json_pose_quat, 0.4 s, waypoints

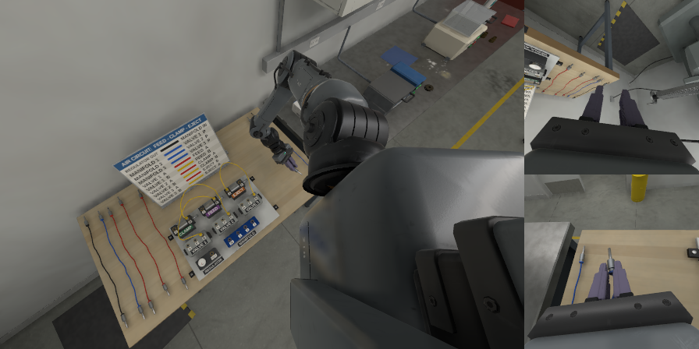R 28 -470 100, -61 36 -70, 55 84 -4, 12. L 302 276 215, 69 -1 -73, 19 97 16, 31. Base. Head -87 67. Camera 163 -58 966, 2 -39 -92, -100 -5 0
{"right": {"position": [0.028, -0.470, 0.100], "rotation": [0.376, -0.270, -0.882, -0.091], "gripper": 0.012}, "left": {"position": [0.302, 0.276, 0.215], "rotation": [0.366, 0.116, 0.922, 0.040], "gripper": 0.031}, "base": [0.000, 0.000, 0.000], "head": [-1.519, 1.173]}

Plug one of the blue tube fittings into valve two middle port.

{"right": {"position": [0.148, -0.442, 0.169], "rotation": [0.148, -0.219, -0.960, -0.091], "gripper": 0.000}, "left": {"position": [0.301, 0.277, 0.215]}}
